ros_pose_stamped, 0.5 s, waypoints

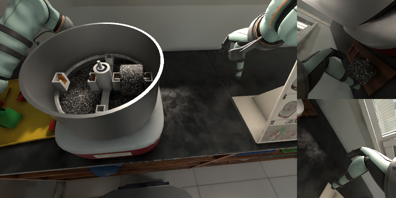R 492 -269 200, 0 -27 -96, 100 -1 1, 81, tips 13 -11 103, 18 89 104, 3 89 105. L 669 166 107, 26 1 -97, -4 100 0, 81, tips 12 11 103, 17 -89 104, 3 -89 105. Base. Camera 224 -8 440, 55 -7 -84, -8 -100 2
right_pose: {position: {x: 0.4916, y: -0.2693, z: 0.2001}, orientation: {x: 0.704, y: 0.698, z: -0.093, w: 0.097}}
right_gripper: {position: 0.0806}
right_thumb: {thumb_x: 0.0130, thumb_y: -0.0106, thumb_z: 0.1032}
right_index: {index_x: 0.0181, index_y: 0.0888, index_z: 0.1040}
right_middle: {middle_x: 0.0032, middle_y: 0.0895, middle_z: 0.1051}
left_pose: {position: {x: 0.6694, y: 0.1658, z: 0.1071}, orientation: {x: -0.020, y: 0.991, z: 0.003, w: 0.129}}
left_gripper: {position: 0.0806}
left_thumb: {thumb_x: 0.0124, thumb_y: 0.0107, thumb_z: 0.1031}
left_index: {index_x: 0.0174, index_y: -0.0887, index_z: 0.1039}
left_middle: {middle_x: 0.0033, middle_y: -0.0891, middle_z: 0.1050}
base: {forward: 0.0000, left: 0.0000, turn_left: 0.000}

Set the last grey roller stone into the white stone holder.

right_pose: {position: {x: 0.4916, y: -0.2693, z: 0.2001}, orientation: {x: 0.704, y: 0.697, z: -0.094, w: 0.097}}
right_thumb: {thumb_x: 0.0131, thumb_y: -0.0106, thumb_z: 0.1032}
right_index: {index_x: 0.0182, index_y: 0.0889, index_z: 0.1040}
right_middle: {middle_x: 0.0031, middle_y: 0.0895, middle_z: 0.1050}
left_pose: {position: {x: 0.6685, y: 0.1663, z: 0.0517}, orientation: {x: -0.020, y: 0.991, z: 0.003, w: 0.129}}
left_thumb: {thumb_x: 0.0124, thumb_y: 0.0110, thumb_z: 0.1038}
left_middle: {middle_x: 0.0033, middle_y: -0.0893, middle_z: 0.1050}
base: {forward: 0.0001, left: -0.0001, turn_left: 0.000}
